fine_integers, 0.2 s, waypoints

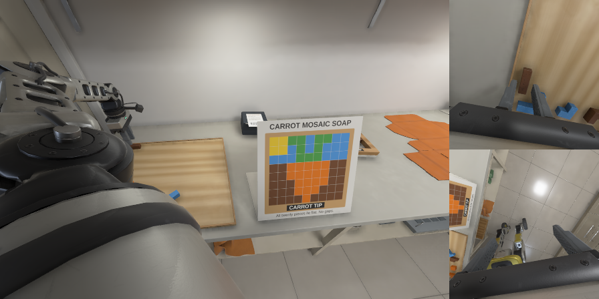R 365 -255 393, 0 0 -100, 0 -100 0, 110. L 151 750 57, 2 -1 -100, -54 -84 0, 30. Base. Head 49 42. Camera 95 63 497, 49 56 -67, 75 -66 0
36521,-25473,39296,-31415,8,-3,11000,15052,74969,5708,30063,-8803,313,2995,0,0,0,8501,7343

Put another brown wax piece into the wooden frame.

36614,-25356,39251,-31415,7,-4,11000,14920,74819,3308,30149,-8902,-4,2995,44,-10,-4,8486,7344
